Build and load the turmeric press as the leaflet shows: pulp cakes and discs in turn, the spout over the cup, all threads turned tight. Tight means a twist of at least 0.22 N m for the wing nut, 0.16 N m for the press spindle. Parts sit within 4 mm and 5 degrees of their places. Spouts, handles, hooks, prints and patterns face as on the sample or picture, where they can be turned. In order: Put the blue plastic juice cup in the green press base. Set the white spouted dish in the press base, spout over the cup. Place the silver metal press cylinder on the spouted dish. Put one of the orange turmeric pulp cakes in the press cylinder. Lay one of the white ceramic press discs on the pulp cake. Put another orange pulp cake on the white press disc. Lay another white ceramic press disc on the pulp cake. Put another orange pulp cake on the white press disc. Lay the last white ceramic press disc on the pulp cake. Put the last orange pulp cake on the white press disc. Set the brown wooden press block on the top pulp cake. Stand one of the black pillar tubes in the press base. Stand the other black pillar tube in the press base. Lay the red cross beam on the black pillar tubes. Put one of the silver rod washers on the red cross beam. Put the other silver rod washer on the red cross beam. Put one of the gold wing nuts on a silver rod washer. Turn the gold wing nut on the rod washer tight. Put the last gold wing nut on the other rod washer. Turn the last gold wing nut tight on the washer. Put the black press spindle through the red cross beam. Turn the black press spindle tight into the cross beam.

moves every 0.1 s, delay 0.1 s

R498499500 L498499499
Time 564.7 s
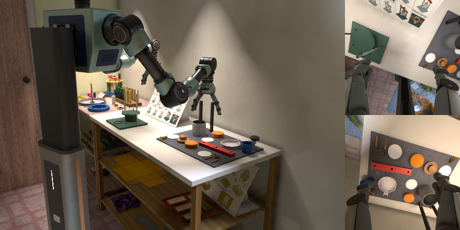C515 R545590618500600500418500557126t500425646i512574647m488574647e502557556 L472570707500600500582500443126t500575645i512426647m488426647e416535654

hold
R498499501501500500500
R498499502502499500500
R498500504504499499500
R498502507505499499500
R497503509506498500500
R495502511507497500500
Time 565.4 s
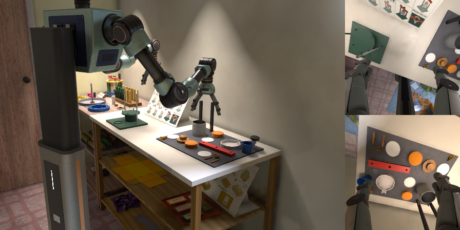C515 R545591621500600506417497556126t500425646i512574647m488574647e502558555 L472570707500600500582500443126t500575645i512426647m488426647e417535654

R495502512509497500500
R494502515511497500500
R493501517512497500500
R492500518513498500500
R491499519515498500500 L498499500
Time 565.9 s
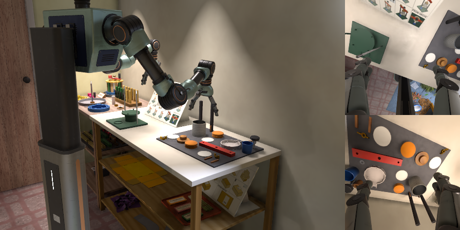C515 R543592630499597524414487550126t500425646i512574647m488574647e500559552 L472570707500600500582500443126t500575645i512426647m488426647e417535654

R490497520516498500500
R489495522518498501500
R488493522519498502500
R487490522519499502500
R487487522520500502500
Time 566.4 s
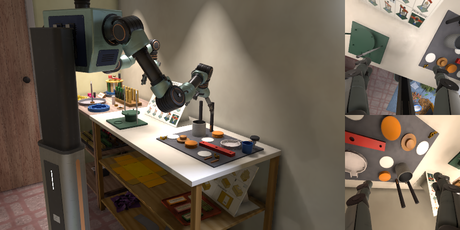C515 R538590642496585553413471540126t500425646i512574647m488574647e498560545 L472570707500600500582500443126t500575645i512426647m488426647e416535654

R487483521522501503500
R488480519522503504500
R488477516522504505500
R490475514522505505500
R493473511523506505500
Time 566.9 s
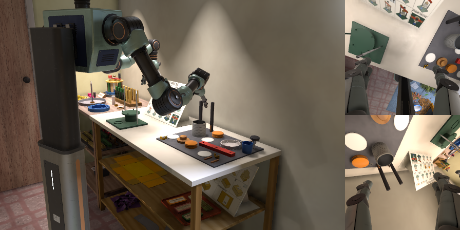C515 R532580653495558582417452529126t500425646i512574647m488574647e494561537 L471570707500600500582500443126t500575645i512426647m488426647e416535654

R495470507523508506500
R499469503523509507500
R502468499522511508500
R507470495522513509500
R510472490521514510500
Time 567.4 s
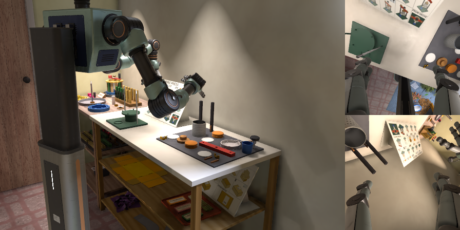C515 R532565656504524597427434519126t500425646i512574647m488574647e492561530 L471570707500600500582500443126t500575645i512426647m488426647e416535654

R514475485519515510500
R517477481518517511500
R520482476517519512500
R521487472516520513500
R522492468515521514500
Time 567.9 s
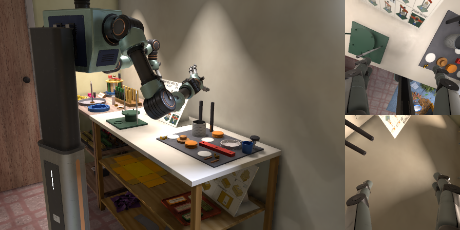C515 R541552648531494595447416512126t500425646i512574647m488574647e488559520 L472570707500600500582500443126t500575645i512426647m488426647e416535654

R522498466513521515500
R521505462511522517500
R519513459511523520500
R514521457510523522500
R508528455509524524500
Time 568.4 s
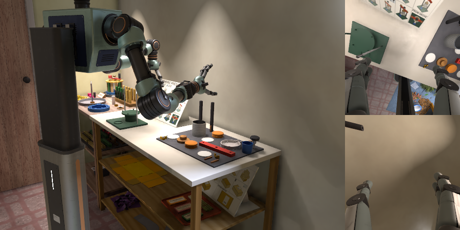C515 R555555625571491569483401504126t500425646i512574647m488574647e481556511 L472570707500600500582500443126t500575645i512426647m488426647e416535654

R500535454508524526500
R492542453507524528500
R483546454506523530500
R474548457505522531500
R464550460504522532500
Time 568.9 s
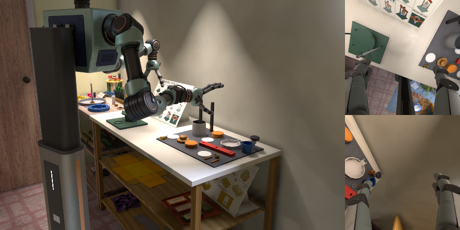C515 R552578600590528534533407488126t500425646i512574647m488574647e468557506 L471570707500600500582500443126t500575645i512426647m488426647e416535654

R456547464503520531500
R449544468502518531500
R446537473502516530500
R443532476501515529500
R443526479500513527500
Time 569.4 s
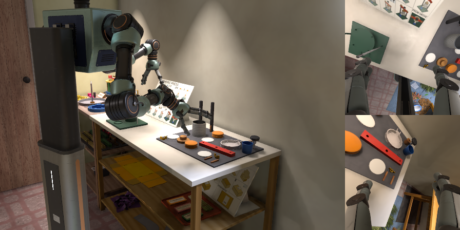C515 R526603582568573509571439465126t500425646i512574647m488574647e451557505 L471570707500600500582500443126t500575645i512426647m488426647e417535654

R444520483500512525500
R447514487500510524500
R450509489499508522500
R455505491499506519500
R460503492499506517500
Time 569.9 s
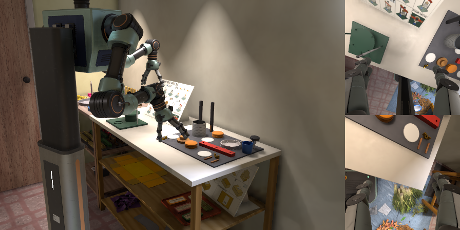C515 R497612574531595499582473450126t500425646i512574647m488574647e440555505 L471570707500600500582500443126t500575645i512426647m488426647e417535654

R466501494499505514500
R471500495500503512500
R476499496500502509500
R481498497500502507500
R487498499500502505500
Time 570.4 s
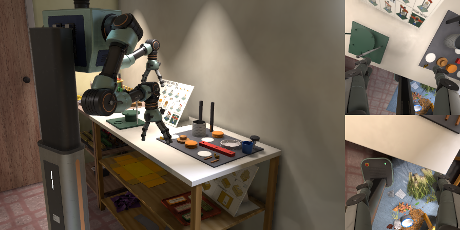C515 R480613571509600497583491445126t500425646i512574647m488574647e434553505 L471570707500600500582500443126t500575645i512426647m488426647e417535654

R493498499500501503500
hold
hold
hold
hold
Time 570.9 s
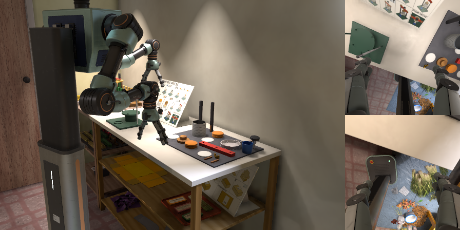C515 R478613571505600497582494444126t500425646i512574647m488574647e434553505 L471570707500600500582500443126t500575645i512426647m488426647e416535654

hold
R498499499
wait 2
L496499503500501500500t500498500i500502500m500502500
L492499508500503500500t500490500i500510500m500510500
L485500517500506500500t500488500i500512500m500512500
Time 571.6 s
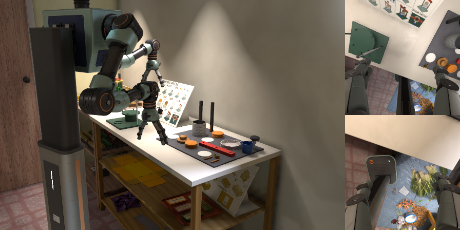C515 R478613571505600497582494444126t500425646i512574647m488574647e434553505 L471570708500600500582500442126t500575646i512426647m488426647e416535655

L478501525500509500500t500489500i500511500m500511500
L471501534500511499500t500492500i500511500m500511500
R499499500 L466501539500513499500t500494500i500511500m500511500
L462501540500515500500t500495500i500511500m500511500
L461501538500515500500t500494500i500511500m500511500
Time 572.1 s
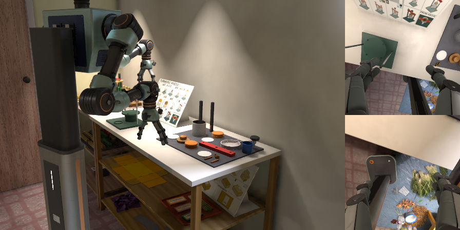C515 R478612571505600497582494444126t500425646i512574647m488574647e434553504 L457572725500600500568500427095t500558646i512446647m488446647e406534668

L459501537500515500500t500493500i500511500m500511500
L457502534501516500500t500492500i500511500m500511500
L456502531501516500500t500492500i500504500m500504500
L453501530500517500500t500491500i500504500m500504500
L452501527500517500500t500491500
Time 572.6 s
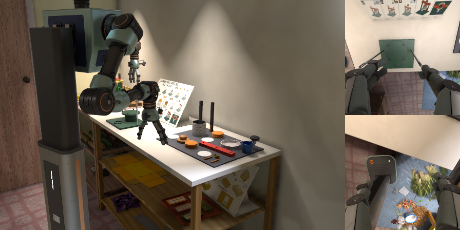C515 R478612571505600497582494444126t500425646i512574647m488574647e434553504 L435573744500600500544500410072t500548646i512459647m488459647e392533680

L451502523500516500500t500501500
L448502520500516500500t500492499i500510499m500510499
L449501517500516500500t500499500i500501500m500501500
L447502513501517500500t500489498i500506499m500506499
L445502511501517500500t500499500i500496500m500496500
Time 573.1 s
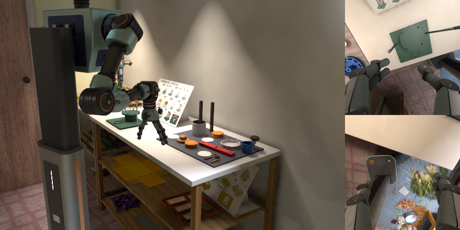C515 R478612571505600497582494444126t500425646i512574647m488574647e434553504 L408574756500600500515500401058t500540646i512465647m488465647e375534686

L445502507500516500500i500497500m500497500
L446501504500516500500
L446501501500516500500
L445501498500515500500
L446501496500514500500
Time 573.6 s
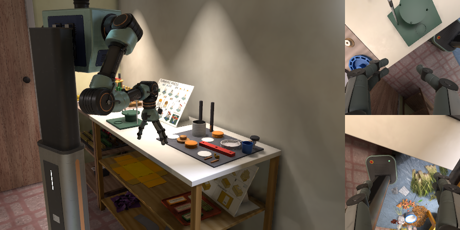C515 R478612571505600497582494444126t500425646i512574647m488574647e434553504 L382576760500600500488500401059t500539646i512463647m488463647e357536686

L446501494500514500500
L453501494500513500500
L462501494500510500500
L474500495500507501500
L485499496500504501500
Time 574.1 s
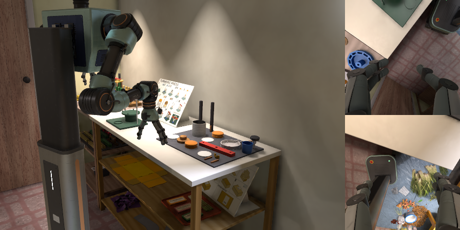C515 R477612571505600497582494444126t500425646i512574647m488574647e434553505 L356577758501600500465500407059t500539646i512462647m488462647e336535683

L495498498500502500500
hold
hold
L500499498
hold
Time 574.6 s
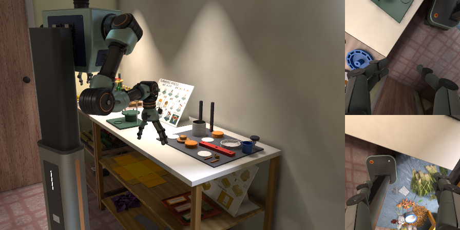C515 R478612571505600497582494444126t500425646i512574647m488574647e434553505 L352577757500600500461500408059t500539646i512462647m488462647e332534682

B500499494
B499497483
B499495471
B498493461
B497490450
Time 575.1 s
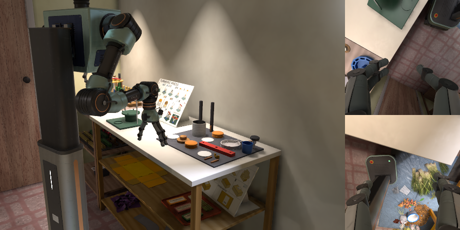C515 R478612566505600497579494439126t500425646i512574647m488574647e432553502 L364577759500600500455500410059t500539646i512462647m488462647e338534684

B497488441
R500500498500500500500 B497488433
B496487427
B495486422
B495485420
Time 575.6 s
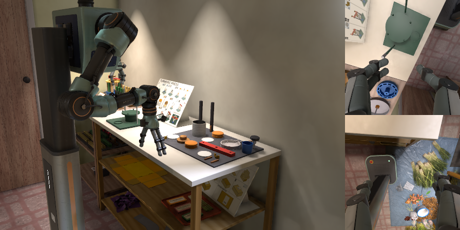C515 R479612541504600495562494422126t500425646i512574647m488574647e419553492 L414577756500600500435500424059t500539646i512462647m488462647e368534689

B496486422
B496486423
B496486425
B496488433
B497489439
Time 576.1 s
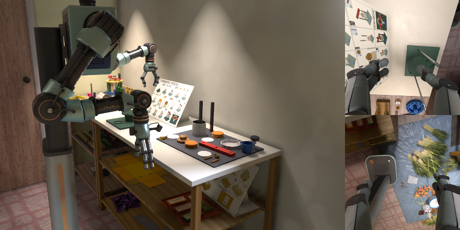C515 R471613510502600494535494407126t500425646i512574647m488574647e396553481 L474577735500600500415500447059t500539646i512462647m488462647e415534684

B497491448
L498499500 B498492458
B499494468
B500496480
B500499491
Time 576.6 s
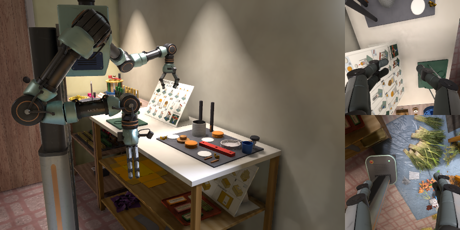C515 R464613497502600494521494402126t500425646i512574647m488574647e386553479 L500577719500600500408500460059t500539646i512462647m488462647e433534678

R499499500 B501500493
B503499485
B505498472
B508497460
B510496450
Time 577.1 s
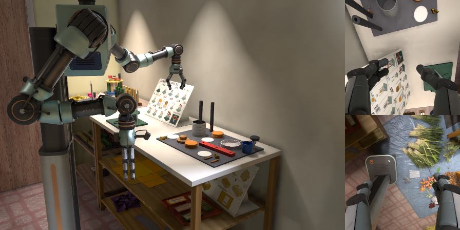C515 R461612493501600494514494401126t500425646i512574647m488574647e383553480 L514577711500600500406500467059t500539646i512462647m488462647e445534675

B512494440
B513494433
B514494428
B515494423
B515493423
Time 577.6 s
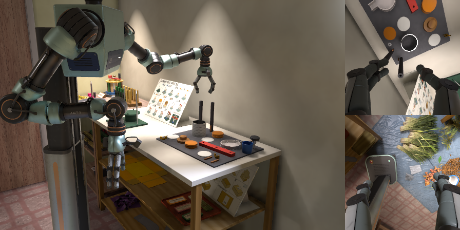C515 R452612478499600494488494401126t500425646i512574647m488574647e373553486 L558577676500600500400500492059t500539646i512462647m488462647e482534658

B516493421
B515494422
B514494426
B513494433
B512495440
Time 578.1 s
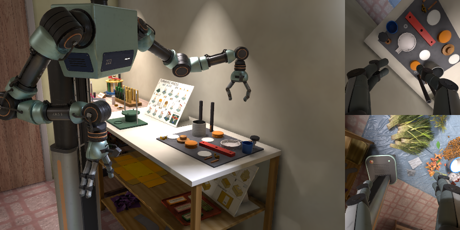C515 R438612466498600494462494408126t500425646i512574647m488574647e364553495 L595577627500600500402500520059t500539646i512462647m488462647e517534631

B510496448
B508497459
B506498471
B504499483
hold
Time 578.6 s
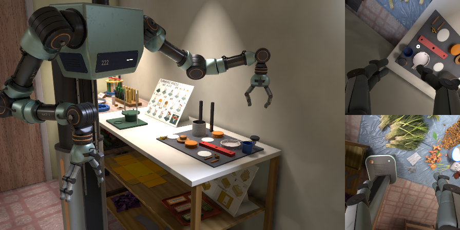C515 R430612461497600495449494414126t500425646i512574647m488574647e361553501 L607577599500600500406500533059t500539646i512462647m488462647e531534614

hold
hold
hold
hold
hold
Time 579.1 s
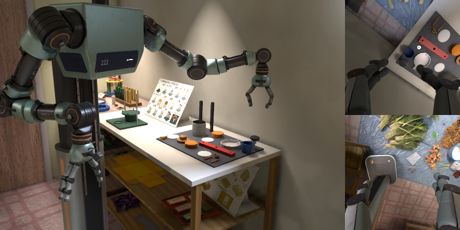C515 R430612461497600495449494414126t500425646i512574647m488574647e361553501 L607577599500600500406500533059t500539646i512462647m488462647e531534613

R499501499 L499499499
R498504500e500505500 L498503500e500505500
R498511500e500512500 L498510501e500512500
R498517500e500519500 L498517501e500518500
R499523500e501521501 L499522500e500522499
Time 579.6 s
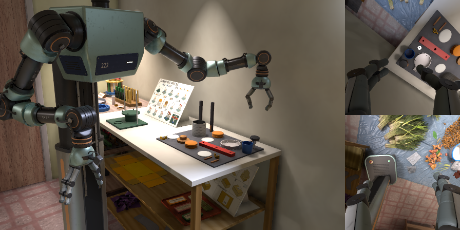C515 R430617461497600495449494414126t500425646i512574647m488574647e361558501 L607582599500600500406500533059t500539646i512462647m488462647e531539614

R499527500e501522501 L499526499e499524499
R499524500e501521501 L499523499e499522500
R499521500e500521500 L498520500e500521500
R499519500e500521500 L498518500e500520500
R499519500e500521499 L498518500e500521500
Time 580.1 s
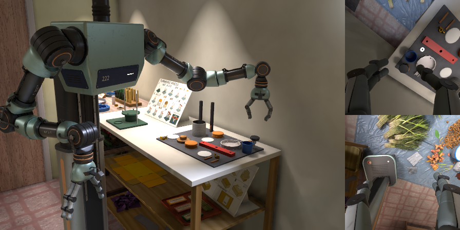C515 R430629461497600495449494414126t500425646i512574647m488574647e361567501 L608594599500600500406500533059t500539646i512462647m488462647e531548613

R499521499e500522499 L498519499e500521500
R499520499e500521499 L499519499e500521500
R499521500e500521500 L499520500e500521499
R499520500e500520500 L499518500e500520500
R498518500e500520500 L498516500e500519500
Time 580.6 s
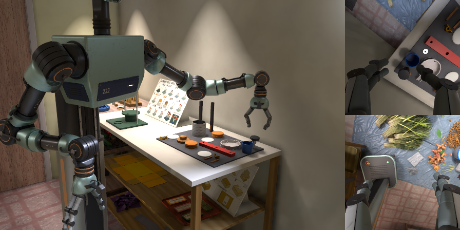C515 R430640461497600495449494414126t500425646i512574647m488574647e361579501 L608605599500600500406500533059t500539646i512462647m488462647e531560613

R498513500e499520499 L498511500e501518501
L499504500
hold
hold
hold
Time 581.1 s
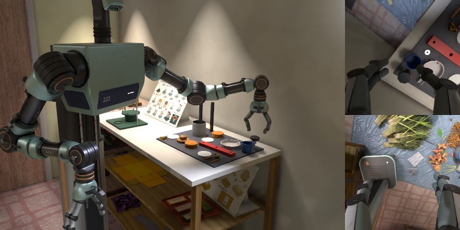C515 R430644461497600495449494414126t500425646i512574647m488574647e361586501 L608609599500600500406500533059t500539646i512462647m488462647e531566614

hold
L499501503500501500500
L500502507500502500500
L502504514500503500500
L503507520500505500500
L505511527500507500500
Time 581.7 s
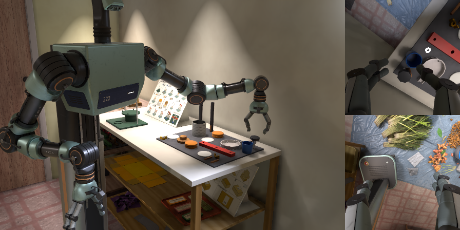C515 R430645461497600495449494414126t500425646i512574647m488574647e361586501 L609611603500600500407500536059t500539646i512462647m488462647e531565615

L506512531500508499500
L506511529500508499500
L504509524501507500500
L502505516501504500500
R499500499 L501502509500502499500
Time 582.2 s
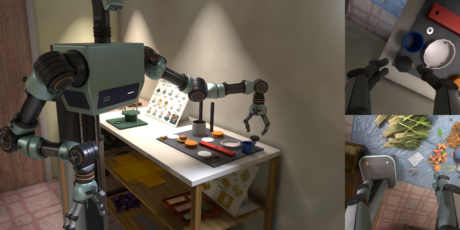C515 R430645461497600495449494414126t500425646i512574647m488574647e361586501 L612617617499600500413499548059t500539646i512462647m488462647e533562616

L500500504500501499500
hold
hold
hold
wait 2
L497497500
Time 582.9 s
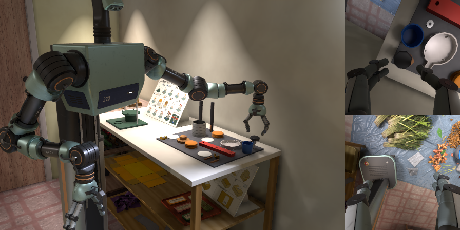C515 R430645461497600495449494414126t500425646i512574647m488574647e361586501 L612618619500600500413500549059t500539646i512462647m488462647e533561616

hold
hold
hold
L498502498
L498507497
L497513496500501500500
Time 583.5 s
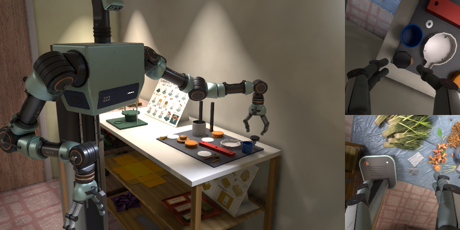C515 R430645461497600495449494414126t500425646i512574647m488574647e361586501 L612619619500600500413500549059t500539646i512462647m488462647e532562616

L497515497
L498514498
L499509499
hold
L498500500
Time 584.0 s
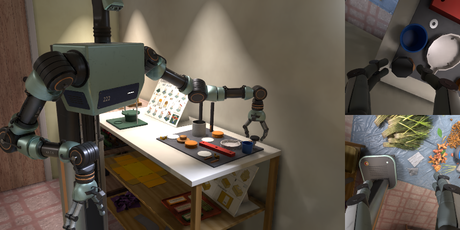C515 R430645461497600495449494414126t500425646i512574647m488574647e361586501 L611626618500600500414500550059t500539646i512462647m488462647e532564615

hold
L499498500
hold
Lt500496500i500504500m500504500
Lt500495500i500505500m500505500
